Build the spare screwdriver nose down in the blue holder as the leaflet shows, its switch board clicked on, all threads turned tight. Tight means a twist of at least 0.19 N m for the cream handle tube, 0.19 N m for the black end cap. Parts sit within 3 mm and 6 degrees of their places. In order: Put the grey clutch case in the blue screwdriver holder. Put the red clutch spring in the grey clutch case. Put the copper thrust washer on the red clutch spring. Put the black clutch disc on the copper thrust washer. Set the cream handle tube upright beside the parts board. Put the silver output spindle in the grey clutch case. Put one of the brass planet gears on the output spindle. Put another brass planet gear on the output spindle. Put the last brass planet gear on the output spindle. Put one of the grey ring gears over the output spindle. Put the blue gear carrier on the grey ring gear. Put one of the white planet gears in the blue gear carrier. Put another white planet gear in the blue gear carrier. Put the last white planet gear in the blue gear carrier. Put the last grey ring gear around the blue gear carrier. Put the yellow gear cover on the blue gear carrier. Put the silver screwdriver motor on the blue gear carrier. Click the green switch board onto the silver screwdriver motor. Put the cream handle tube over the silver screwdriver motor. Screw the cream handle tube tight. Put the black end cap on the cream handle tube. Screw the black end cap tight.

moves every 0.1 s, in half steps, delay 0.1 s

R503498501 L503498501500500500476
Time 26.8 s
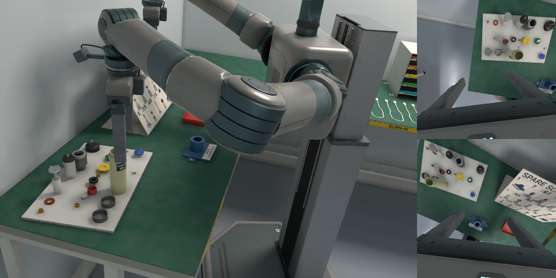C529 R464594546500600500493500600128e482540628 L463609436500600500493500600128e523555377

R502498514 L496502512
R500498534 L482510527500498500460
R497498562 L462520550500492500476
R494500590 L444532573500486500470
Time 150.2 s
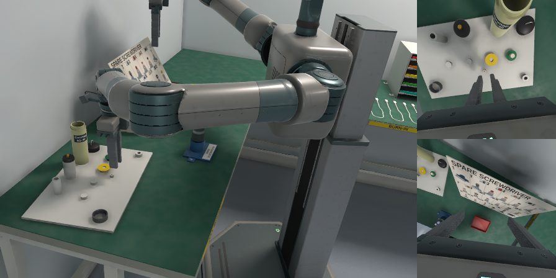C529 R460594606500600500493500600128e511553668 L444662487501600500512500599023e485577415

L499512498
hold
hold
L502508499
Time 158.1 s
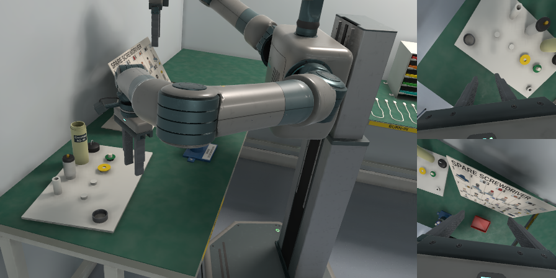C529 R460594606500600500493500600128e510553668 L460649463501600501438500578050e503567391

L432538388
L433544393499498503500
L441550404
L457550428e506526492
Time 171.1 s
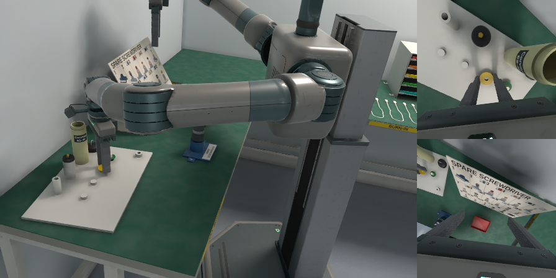C529 R460594606500600500493500600128e511553668 L434667495500600500449500586039e480578426

L541426522e503450501
L567420537e503442503
L588424549e502444508
L601434557e500456513
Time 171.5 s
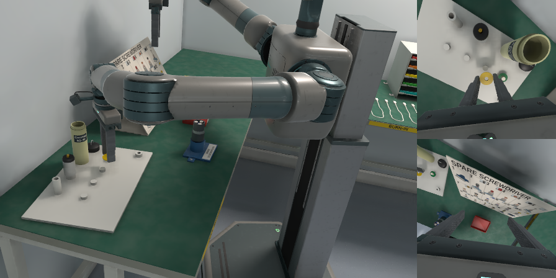C529 R460594606500600500493500600128e511553668 L441656499500600500449500586039e481569426

L607444562
L612452564
L612456566
L614460566
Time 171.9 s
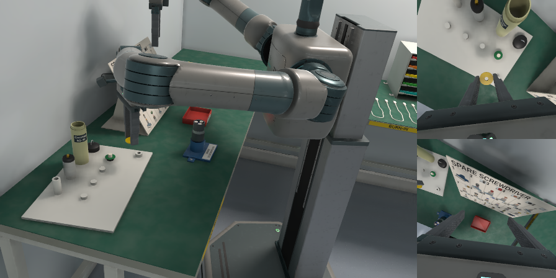C529 R460594606500600500493500600128e510553668 L459646510500600500449500586039e480563430

L614462566
L616468565e490466560
L617468567
L617472567
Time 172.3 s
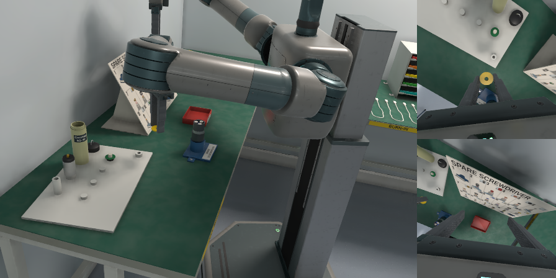C529 R460594606500600500493500600128e510553668 L478640521500600500449500586039e478556439

L617476567
L614484566
L608492561
L588506549e495492580
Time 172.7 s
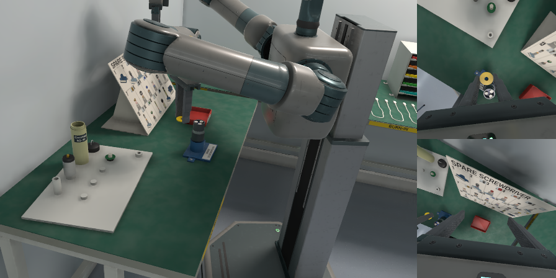C529 R460594606500600500493500600128e510553668 L497637533500600500449500586039e477552454

L559520533
L533526517
hold
hold
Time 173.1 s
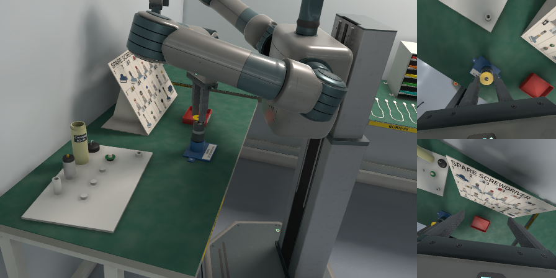C529 R460594606500600500493500600128e510553668 L507640539500600500449500586039e476553462

hold
hold
L501500497
L501504497
L501508497
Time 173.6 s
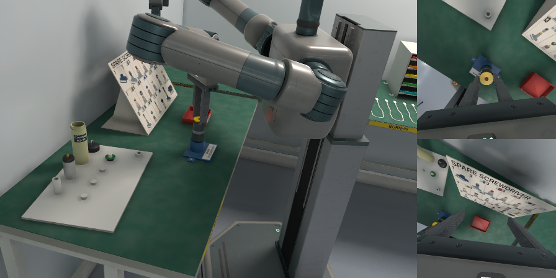C529 R460594606500600500493500600128e510553668 L507640539500600500449500586039e476553462

L501510497
L501510497
hold
hold
